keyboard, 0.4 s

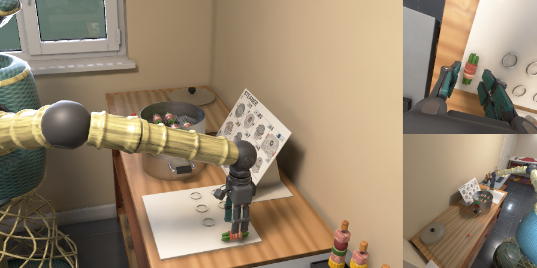R 130 849 1087, 0 100 0, -30 0 95, 48. Base. Camera 927, 1 45 89, 100 -3 0

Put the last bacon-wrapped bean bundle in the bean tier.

> f17
